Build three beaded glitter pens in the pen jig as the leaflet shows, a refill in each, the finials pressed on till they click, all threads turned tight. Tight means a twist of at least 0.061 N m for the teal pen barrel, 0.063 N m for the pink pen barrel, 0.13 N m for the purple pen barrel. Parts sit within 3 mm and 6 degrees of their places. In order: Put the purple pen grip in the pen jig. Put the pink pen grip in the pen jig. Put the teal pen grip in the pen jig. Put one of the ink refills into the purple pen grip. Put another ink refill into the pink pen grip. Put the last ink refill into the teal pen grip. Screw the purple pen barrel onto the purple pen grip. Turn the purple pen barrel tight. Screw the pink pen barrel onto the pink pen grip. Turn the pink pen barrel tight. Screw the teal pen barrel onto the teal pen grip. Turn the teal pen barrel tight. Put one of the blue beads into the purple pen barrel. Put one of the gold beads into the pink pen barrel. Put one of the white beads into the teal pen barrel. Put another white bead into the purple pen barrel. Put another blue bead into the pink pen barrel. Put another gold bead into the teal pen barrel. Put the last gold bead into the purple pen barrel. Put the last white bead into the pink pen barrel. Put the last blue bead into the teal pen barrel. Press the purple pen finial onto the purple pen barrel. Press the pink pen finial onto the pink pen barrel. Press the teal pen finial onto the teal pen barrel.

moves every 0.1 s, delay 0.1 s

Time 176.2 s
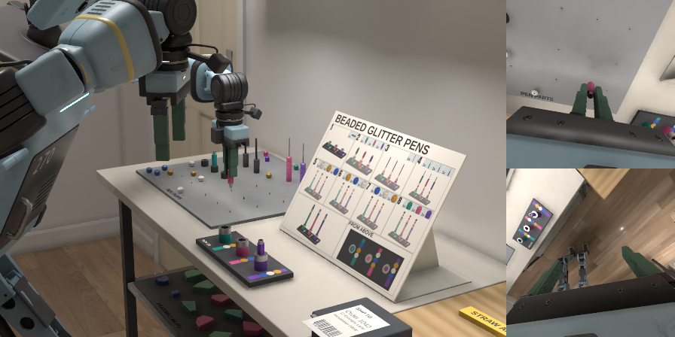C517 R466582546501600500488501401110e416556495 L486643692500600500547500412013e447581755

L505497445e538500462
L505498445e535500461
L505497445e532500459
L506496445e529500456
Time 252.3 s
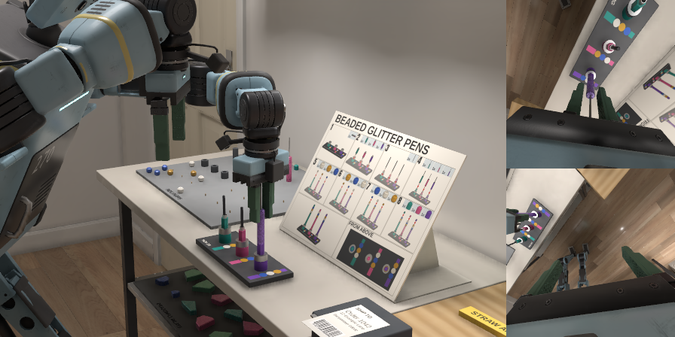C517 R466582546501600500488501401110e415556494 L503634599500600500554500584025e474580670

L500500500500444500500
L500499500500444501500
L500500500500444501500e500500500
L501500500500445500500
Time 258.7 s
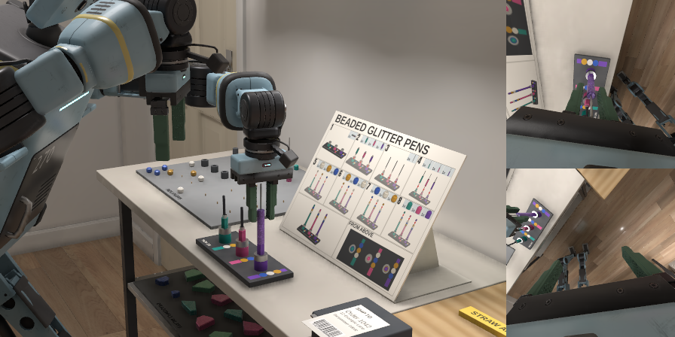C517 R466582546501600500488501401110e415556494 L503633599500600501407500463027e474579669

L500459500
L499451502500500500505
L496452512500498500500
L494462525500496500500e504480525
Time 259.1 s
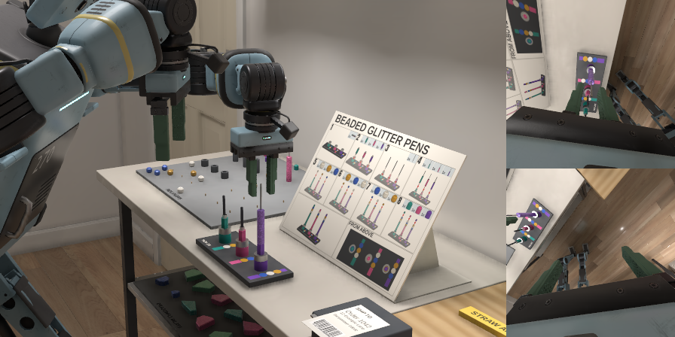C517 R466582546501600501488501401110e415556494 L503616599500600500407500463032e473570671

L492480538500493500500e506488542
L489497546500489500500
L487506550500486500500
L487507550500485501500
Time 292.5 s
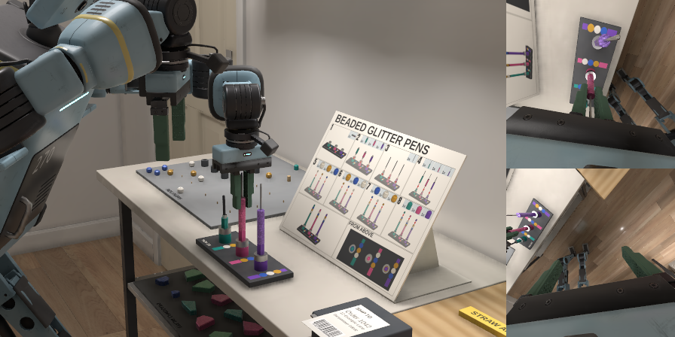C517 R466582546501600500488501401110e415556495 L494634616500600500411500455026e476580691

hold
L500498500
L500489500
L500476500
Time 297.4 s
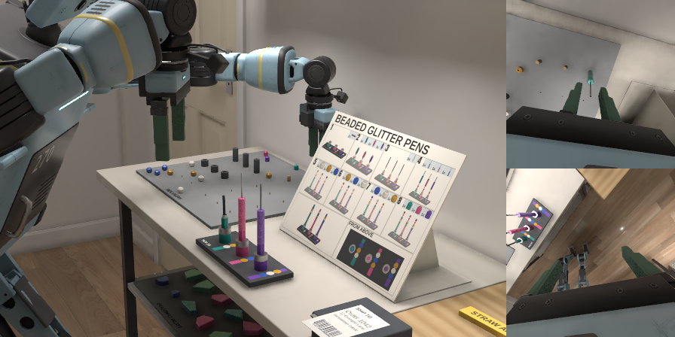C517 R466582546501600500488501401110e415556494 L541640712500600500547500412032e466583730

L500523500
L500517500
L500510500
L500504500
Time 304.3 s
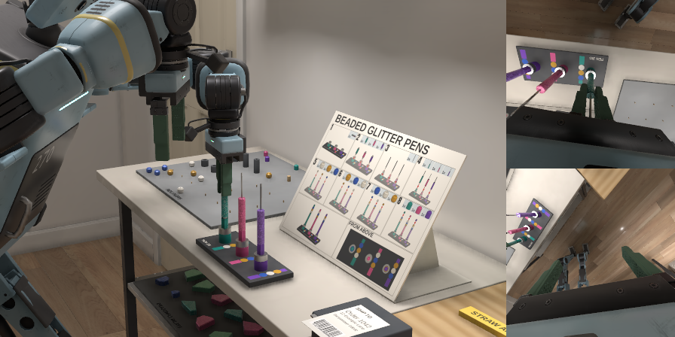C517 R466582546501600500488501401110e415556494 L484633634500600500484500599014e474579710

L500502501500556499500
L500502501500555500500
L500502500500555500500e500499500
L500502500501555500500
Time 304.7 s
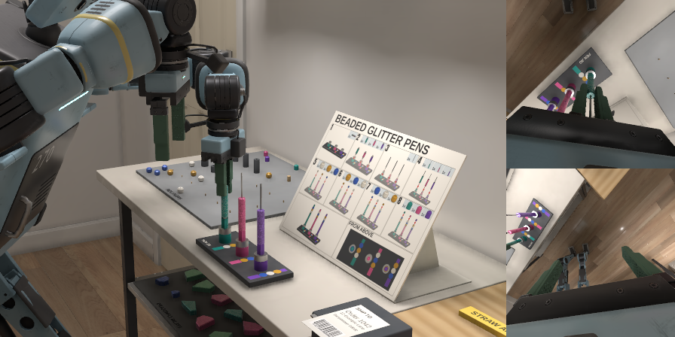C517 R466582546501600500488501401110e415556494 L484633634500600500560500580014e474579711

L500502500501552500500
L501502500500533500500
L501502501500513500500
hold
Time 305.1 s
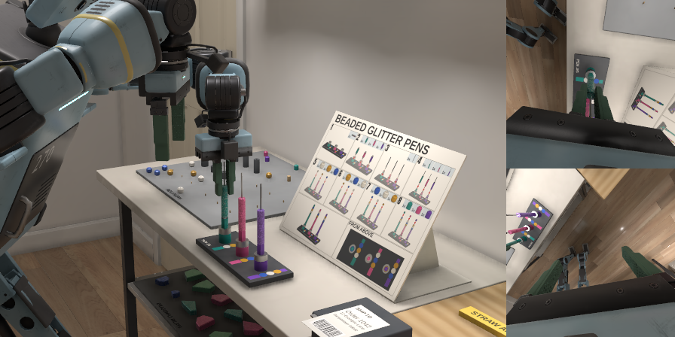C517 R466582546501600500488501401110e415556494 L484633634500600500594500533014e474579710

hold
L500500500500500500500
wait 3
L500500500500500500511
hold
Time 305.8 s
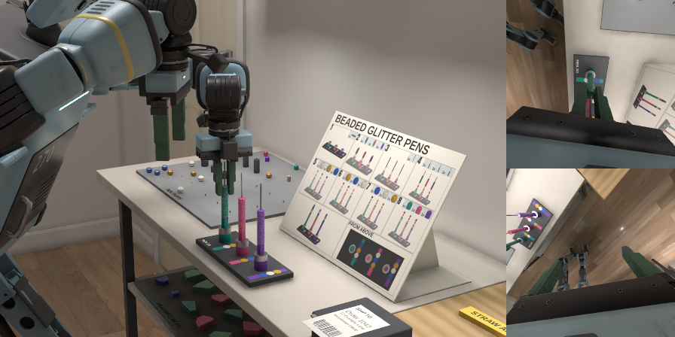C517 R466582546501600500488501401110e415556494 L484633634500600500595500532015e474579710

hold
hold
L500500500500499500500
L500501500500482500500
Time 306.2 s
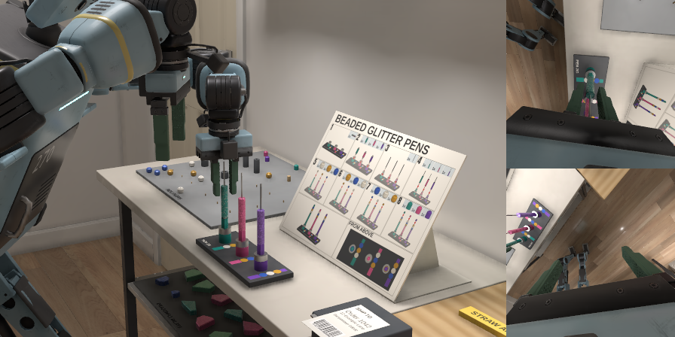C517 R466582546501600500488501401110e415556494 L484633634500600500595500532025e474579710

L500502500500460500500
L500501500500448500500e500500500
L500500500500445500500
L500500500500445500500
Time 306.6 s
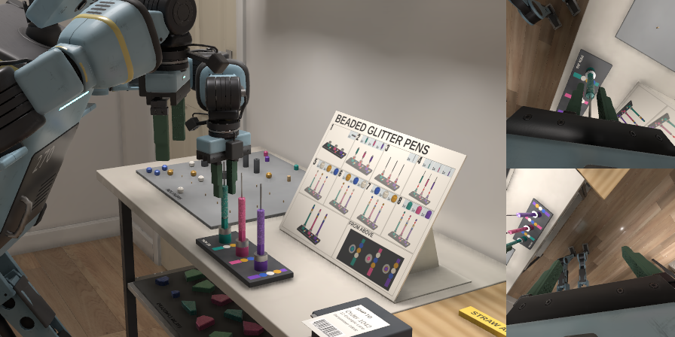C517 R466582546501600500488501401110e415556494 L484634634500600500561500579025e474580710

L500501500500444501500e500500500
L500500500500444501500
L500499500500445500500
L500500500500445500500
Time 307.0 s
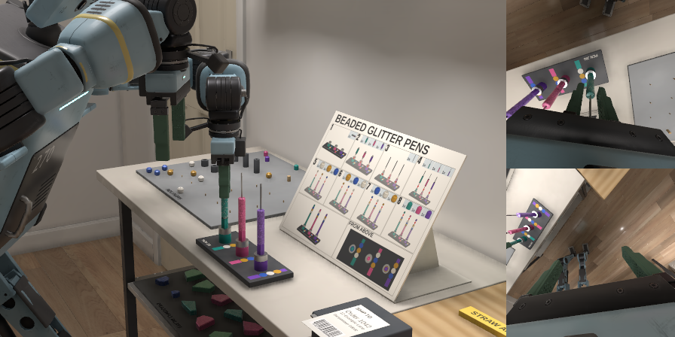C517 R466582546501600500488501401110e415556494 L484634634500600500484500599025e474580710

L500500500500445500500e500499500
L500500500500444500500
L500500500500444500500
L500501500500445501500e500499500
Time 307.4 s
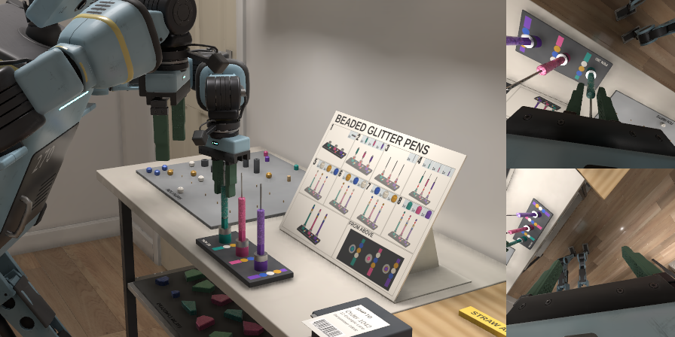C517 R466582546501600500488501401110e415556494 L484634634500600500417500556025e474580710

L500500500499445501500
L500499500500445500500
L500500500500444500500
L500500500500445500500e500499500
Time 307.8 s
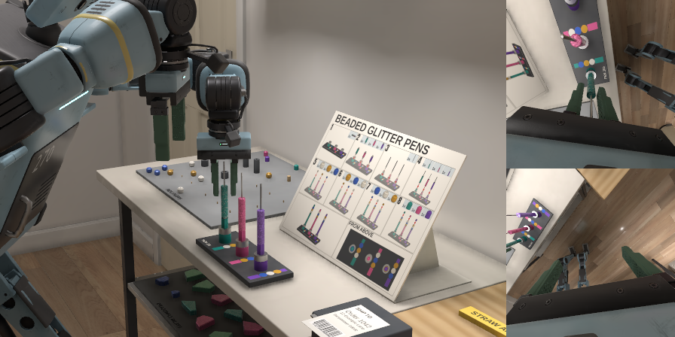C517 R466582546501600500488501401110e415556494 L484634634500600500402500478025e474581710

L500500500500445500500
L500500500500445500500
L500500500499444501500e500500500
L500500500499444501500
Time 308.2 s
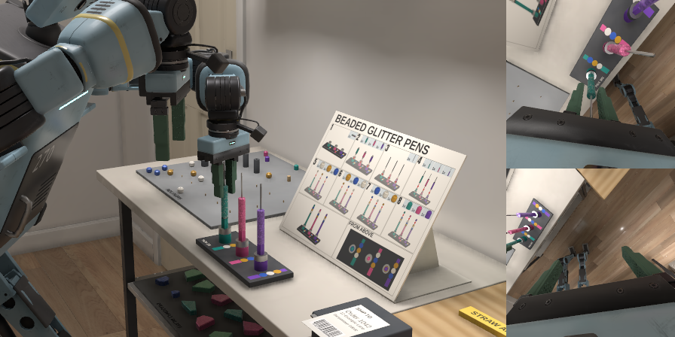C517 R466582546501600500488501401110e415556494 L484634634500600500449501414025e474580710

L500500500500445500500
L500500500500445500500
L500500500500444500500e500499500
L500500500500444500500
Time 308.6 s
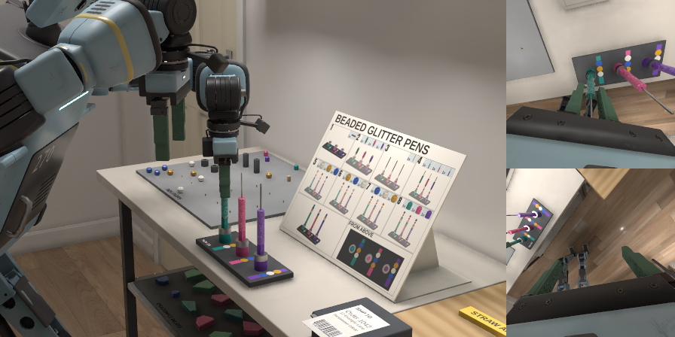C517 R466582546501600501488501401110e415556494 L484634634500600500528500404025e474581710

L500500500500445500500
L500500500499445501500e500501500
L500500500499446501500
L500500500500463500500
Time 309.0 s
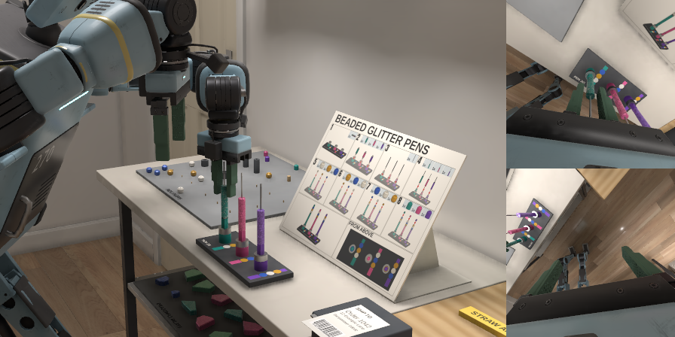C517 R466582546501600500488501401110e415556494 L484634634500600500589500455025e474581710

L500500500500485500500
L499500500500497500500
L500500500500500500485
hold
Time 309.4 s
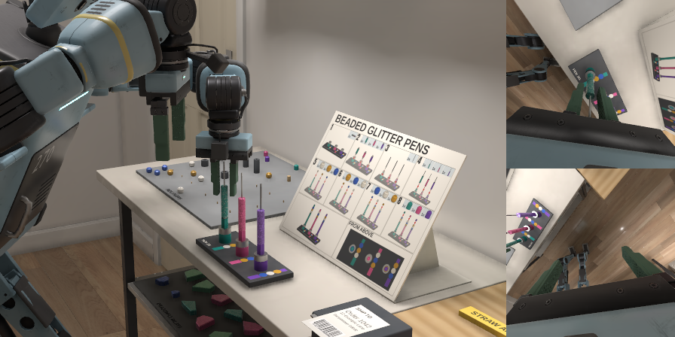C517 R466582546501600500488501401110e415556494 L484634634500600500597500477025e474581710

hold
hold
L500500500500501500500
L500501500500518500496
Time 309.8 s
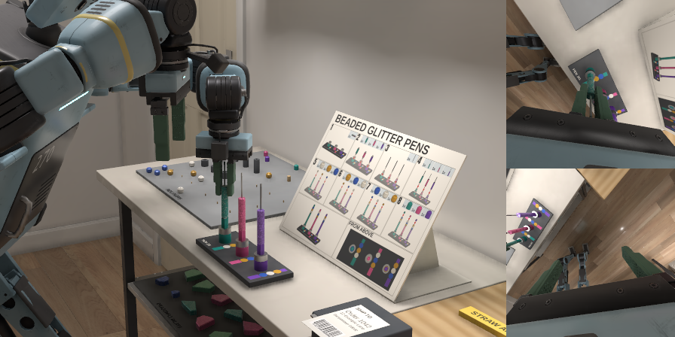C517 R466582546501600500488501401110e415556494 L484634634500600500597500476014e474581710

L500501500500540500500e500497500
L500501500500552499500
L500501500500555499500
L500501500501556500500
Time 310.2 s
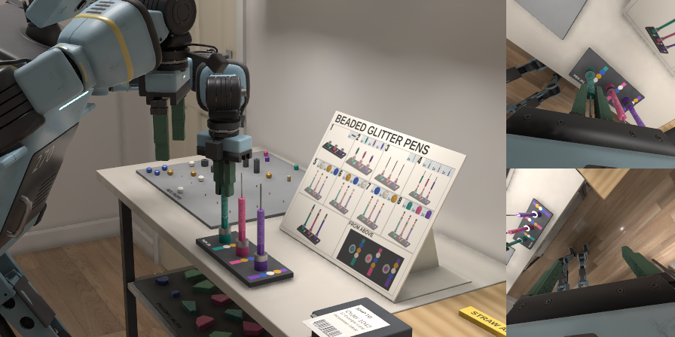C517 R466582546501600500488501401110e415556494 L484634634500600500568500427014e474581710

L500501500501556500500e500498500
L500501500500555500500
L500501501500555500500
L500501501500556499500
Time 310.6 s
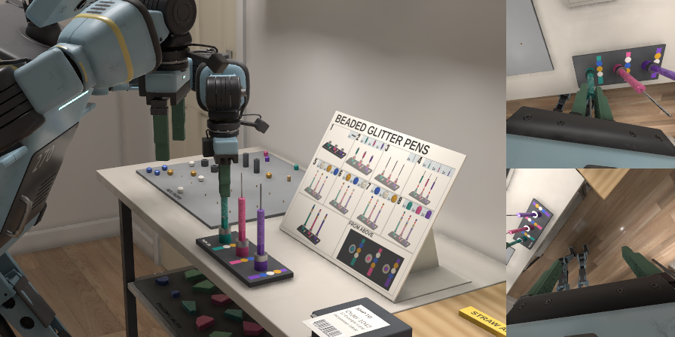C517 R466582546501600501488501401110e415555494 L484634634500600500493500400014e474581710

L500501500500556499500e500497501
L500501500501555499500
L501501500501555500500
L501501500501555500500
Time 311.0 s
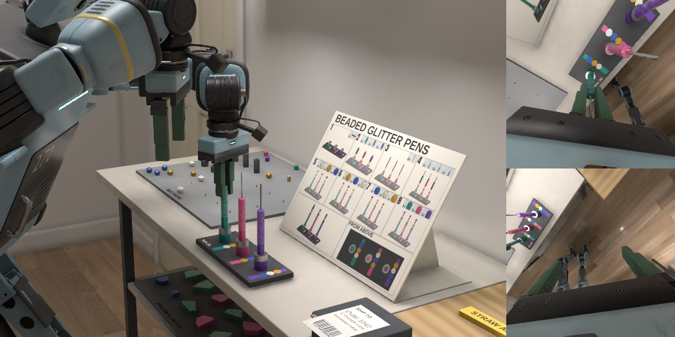C517 R466582546501600500488501401110e415556494 L484634634500600500422500437014e474580710

L500501501500556499500e500498500
L500500501500556499500
L501500501500555499500
L501501500501555500500
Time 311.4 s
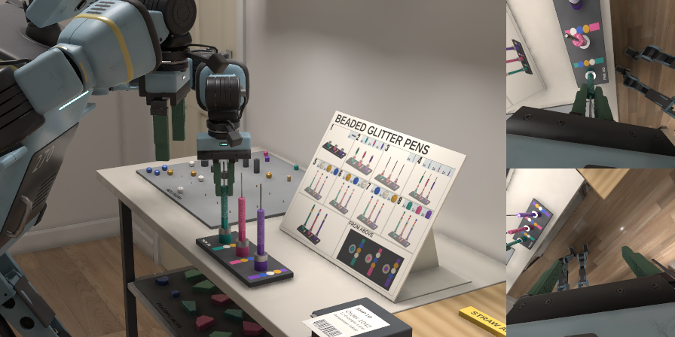C517 R466582546501600500488501401110e415556494 L484634634500600500401500514014e474580710

L501501500501556499500e500498500
L500501500500556499500
L500501500500555499500
L501501500500555500500
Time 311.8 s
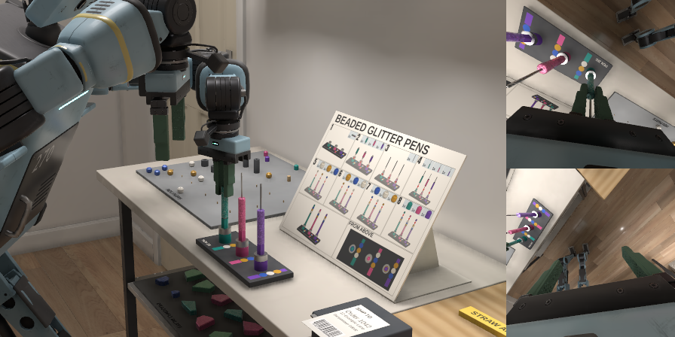C517 R466582546501600500488501401110e415555494 L484634634500600500442500582014e474580710

L501501500500556500500e500497501
L500501500500556499500
L500501500500555499500
L500501500500555499500
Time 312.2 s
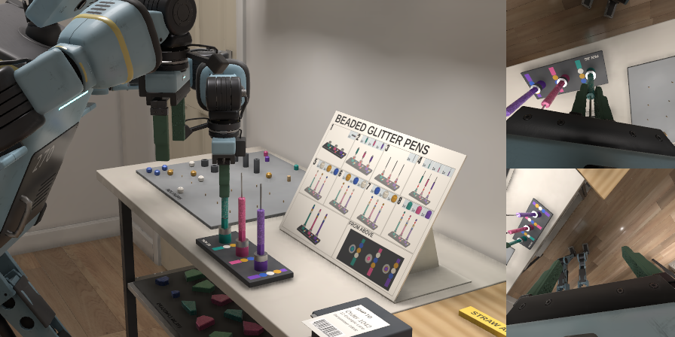C517 R466582546501600500488501401110e415556494 L484634634500600500520500598014e474580710

L501501500500556500500e500499500
L501501500500556500500
L501501500500554499500
L500501500500537499500
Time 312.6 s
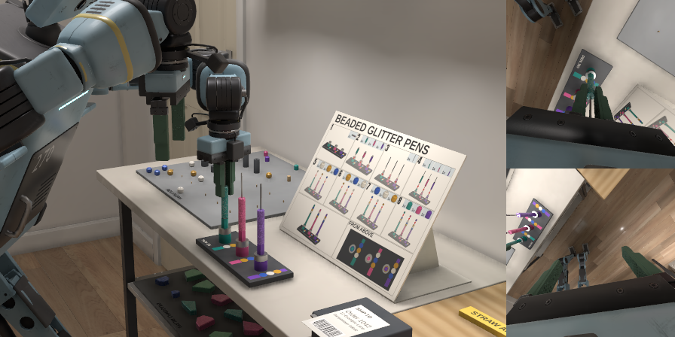C517 R466582546501600500488501401110e415556494 L484634634499600500585500552014e474580710

hold
L500500500500503500500
hold
hold
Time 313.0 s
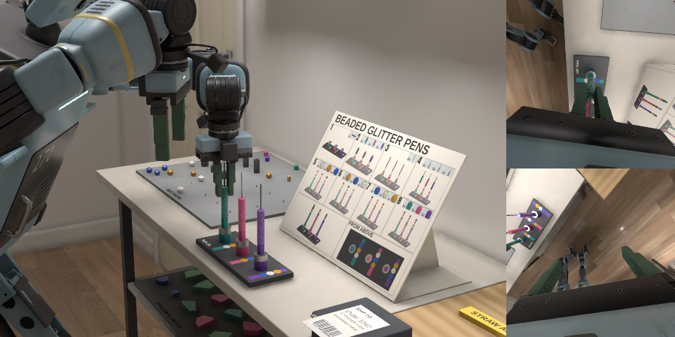C517 R466582546501600500488501401110e415556494 L484634634500600500595500531014e474580710

L500500500500500500511
hold
hold
hold
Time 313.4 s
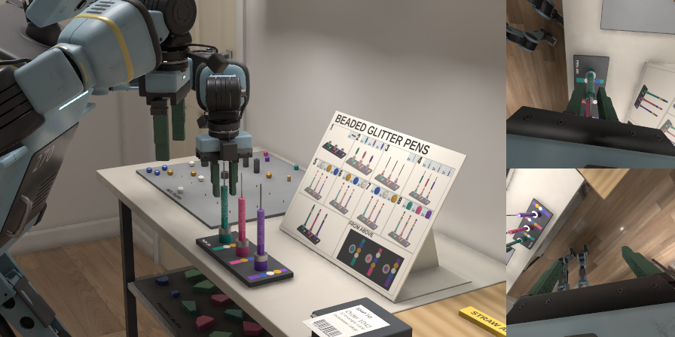C517 R466582546501600500488501401110e415556494 L484634634500600500595500531025e474580710

L500500500500498500500
L500500500500481500500e500497501
L500500500500460500500
L500500500500448500500
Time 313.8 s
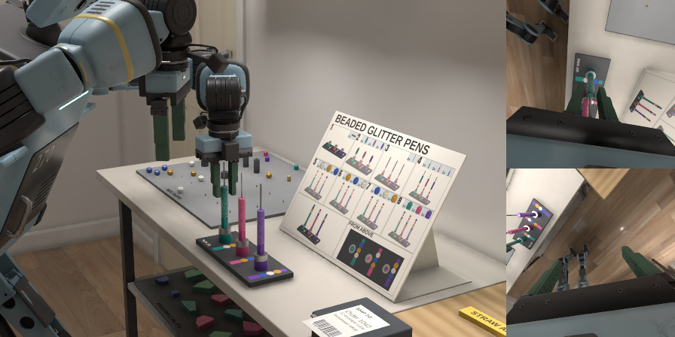C517 R466582546501600500488501401110e415556494 L484634634500600500582500557025e474579710

L500500500500445500500
L500500500500445500500e500499500
L500500500500445500500
L500500500500444500500
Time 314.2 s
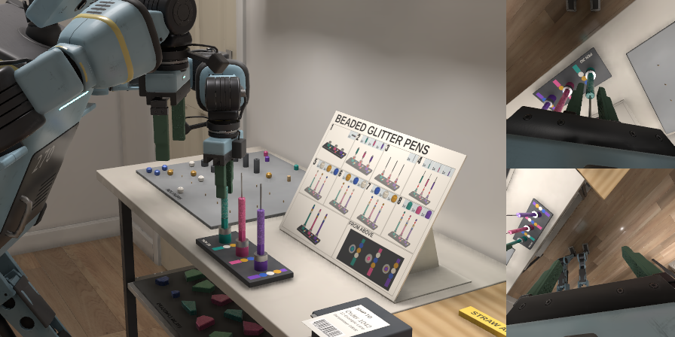C517 R466582546501600500488501401110e415556494 L484634634500600500516500599025e474580710

L500501500500444501500e500499500
L500500500500444501500
L501500500500445500500
L500500500500445500500
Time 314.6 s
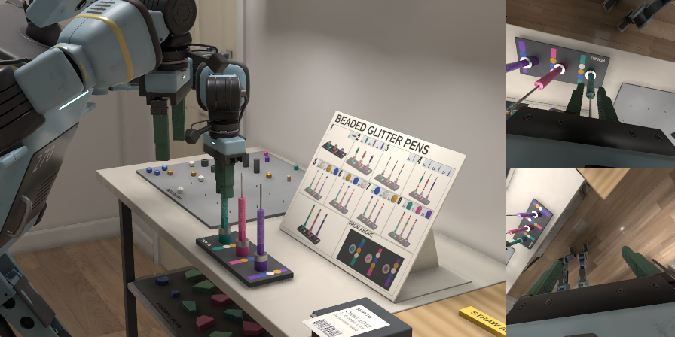C517 R466582546501600500488501401110e415556494 L484634634500600500438500579025e474580710

L500500500500445500500e500499501
L500500500500444500500
L500500500500444500500
L500500500500445500500e500500500
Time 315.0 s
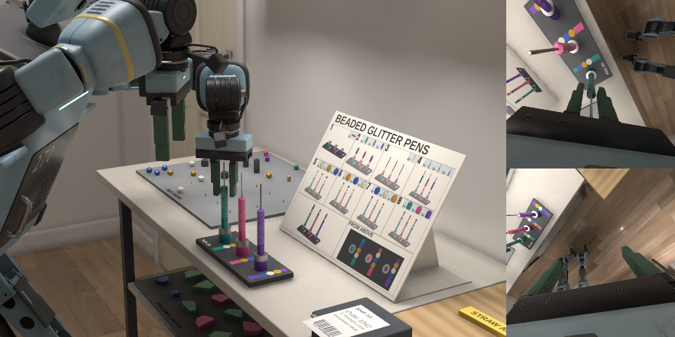C517 R466582546501600500488501401110e415556494 L484634634500600500400500508025e474581710

L500500500499445500500
L500500500499445501500
L500500500500444501500e500500500
L500500500500444500500
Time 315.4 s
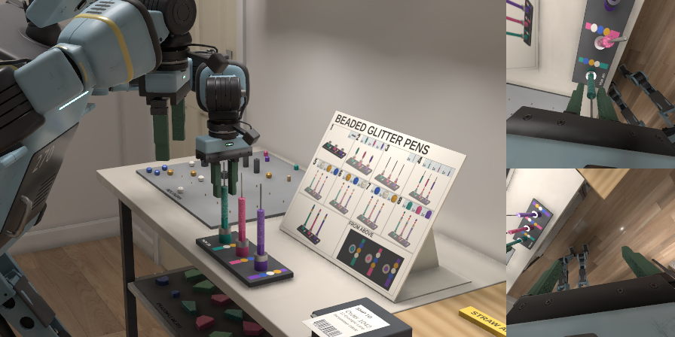C517 R466582546501600500488501401110e415556494 L484634634500600500426500433025e474581710

L500500500500445500500
L500500500500445501500e500500501
L500500500500444500500
L500500500500444500500
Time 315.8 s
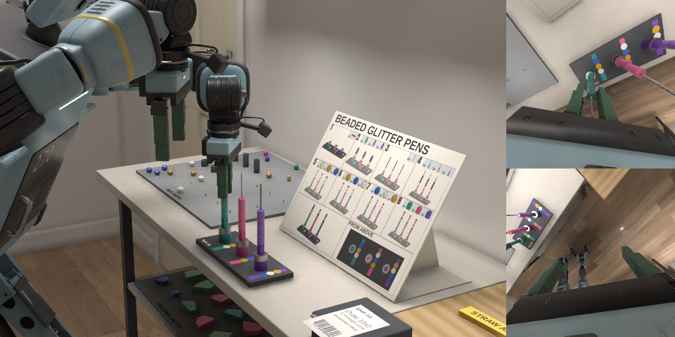C517 R466582546501600500488501401110e415556494 L485634634500600500498500400025e474581710

L500500500499445500500e500500500
L500500500499445500500
L500500500500444500500
L500500500500444501500
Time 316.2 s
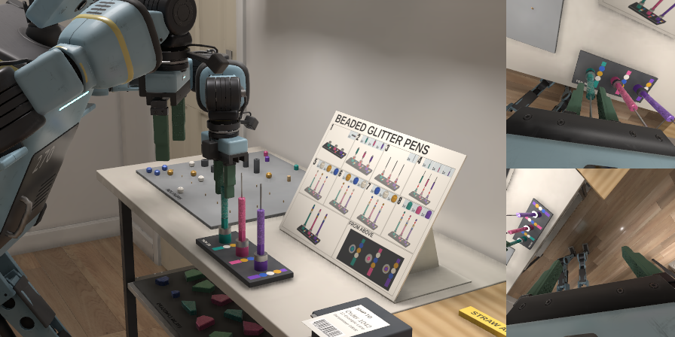C517 R466582546501600500488501401110e415556494 L485634634500600500571500430025e474581710

L500500500500446501500e500499500
L500500500500463500500
hold
L500500500500497500500
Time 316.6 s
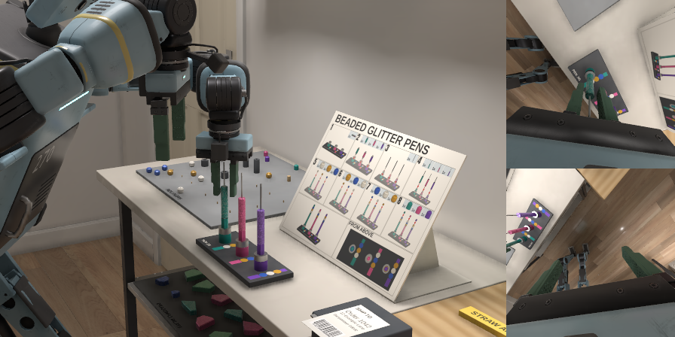C517 R466582546501600500488501401110e415556494 L485634634500600500597500476025e474581710

L500500500500500500485
hold
hold
hold
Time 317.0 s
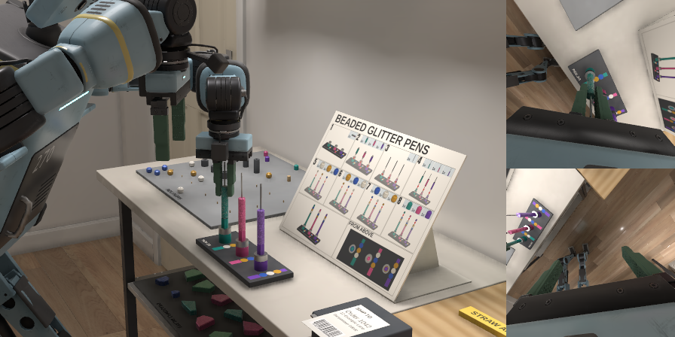C517 R466582546501600500488501401110e415556494 L484634634500600500597500477014e474581710

L500500500500501500500
L500500500500518500500
L500500500500540500500
L500500500500552500500
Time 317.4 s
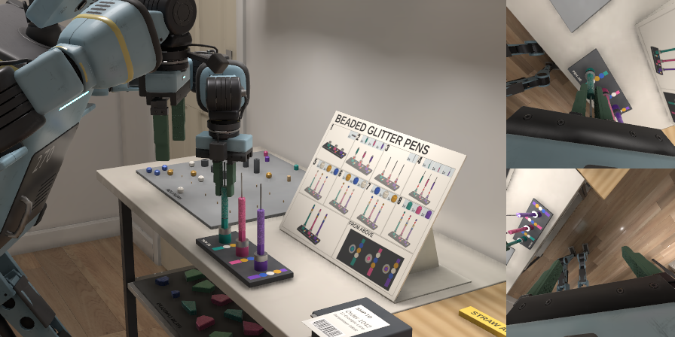C517 R466582546501600500488501401110e415556494 L484634634500600500587500450014e474582710

L500500500500555500500e500497500
L500500500500556500500
L500500500500555500500
L500500500500555499500
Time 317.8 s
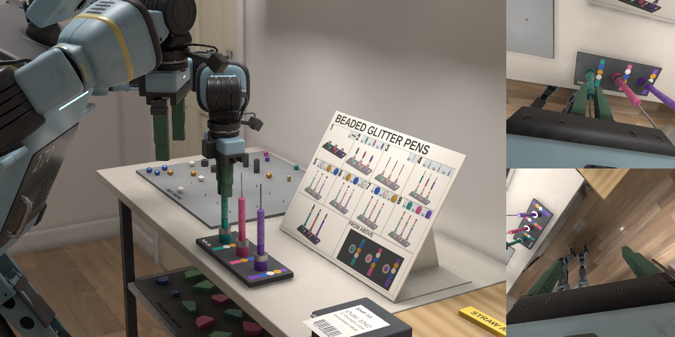C517 R466582546501600500488501401110e415556494 L484634634500600500524500403014e474581710

L500500500500556499500e500497500
L500500500501556500500
L500500500501555500500
L500501501500555500500
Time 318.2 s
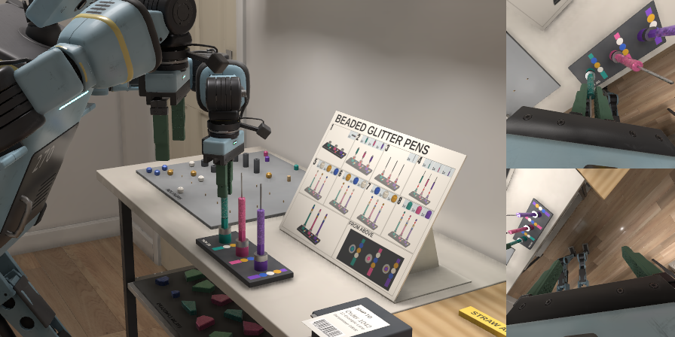C517 R466582546501600501488501401110e415556494 L484634634500600500445500416014e474581710

L500501501500556499500e500497501
L500500501500556499500
L501500500501555499500
L501500500501555500500
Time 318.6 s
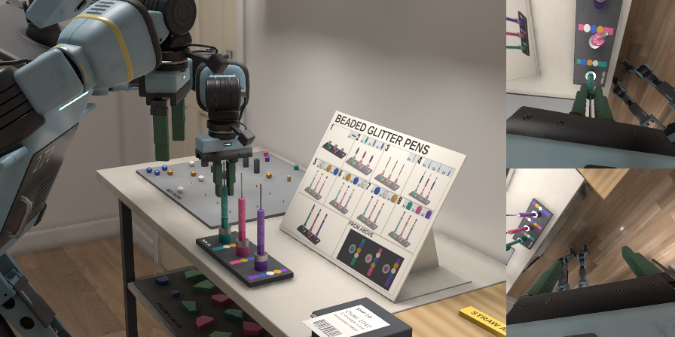C517 R466582546501600501488501401110e415556494 L484634634500600500402500483014e474581710

L501500500501556499500e500498500
L500500501500556499500
L500500501500555499500
L500501500500555499500e500498500
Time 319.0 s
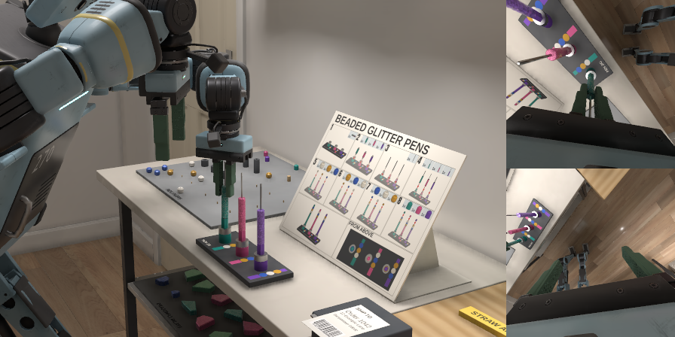C517 R466582546501600500488501401110e415556494 L484634634500600500420500560014e474581710

L501501500500556500500
L501501500501556500500
L500501500500555499500
L500500500500555499500e500497500
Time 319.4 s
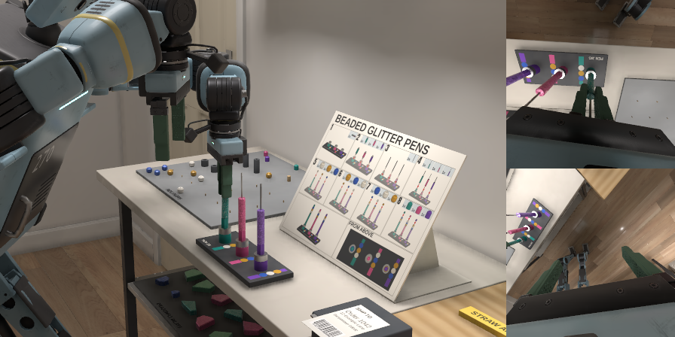C517 R466582546501600500488501401110e415556494 L484634634500600500489500599014e474580710

L500500500500556500500
L500500500500556500500
L500501500500555499500
L500501500500555499500e500497500
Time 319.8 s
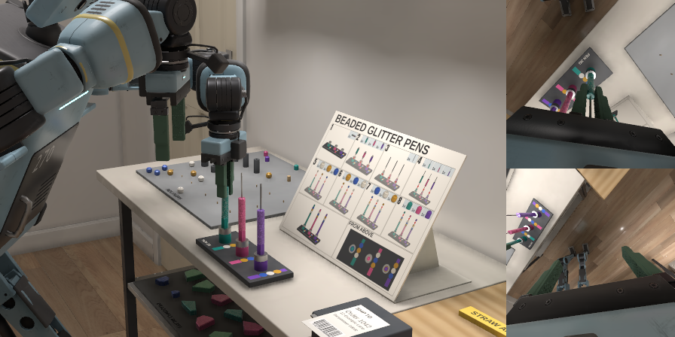C517 R466582546501600500488501401110e415556494 L484634634500600500565500576014e474580710

L500500501501554500500
L501500501501537500500
L501500500500516500500
hold
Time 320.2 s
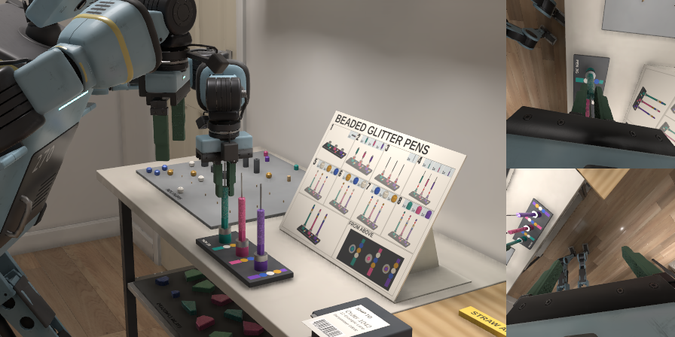C517 R466582546501600500488501401110e415556494 L484634634499600500595500532014e474580710

hold
L500500500500499499511
hold
hold
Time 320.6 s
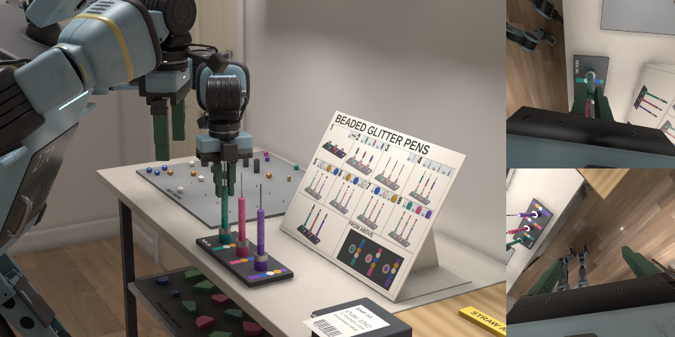C517 R466582546501600500488501401110e415556494 L484634634500600500595500532025e474580710

hold
L500500500500499500500
L500500500500482500500
L500500500500460500500
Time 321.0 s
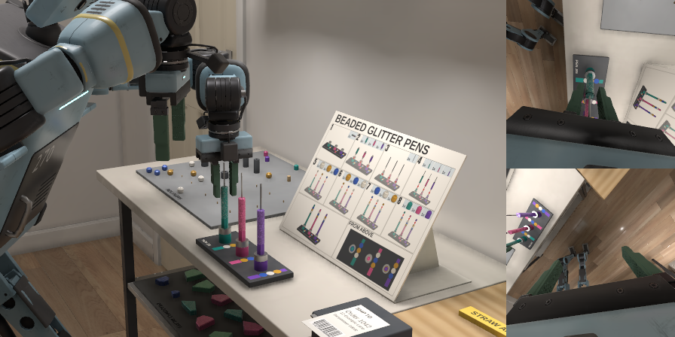C517 R466582546501600500488501401110e415556494 L485634634500600500591500541025e474580710

L500501500500448501500e500499500
L500500500500445501500
L500500500500445500500
L500500500500444500500
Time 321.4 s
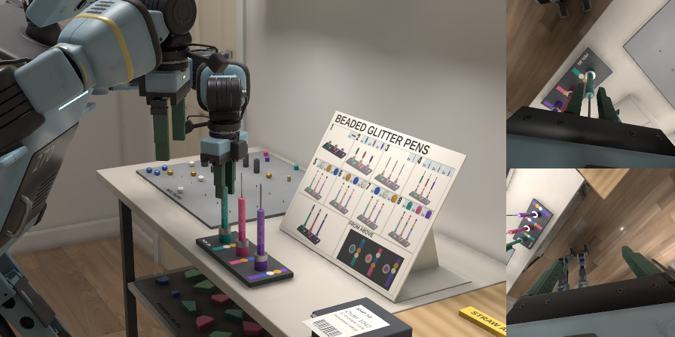C517 R466582546501600500488501401110e415556494 L485634634500600500535500594025e474580710

L500500500500444500500e500499501
L500500500500444500500
L500500500500445500500
L500500500500445500500e500500500
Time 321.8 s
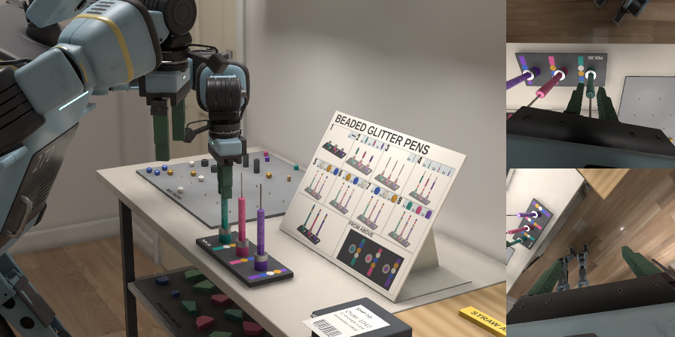C517 R466582546501600500488501401110e415556494 L485634634500600500455500589025e474580710

L500500500500445500500
L500500499500444501500
L499500499500444501500e500500501
L500500500500444500500
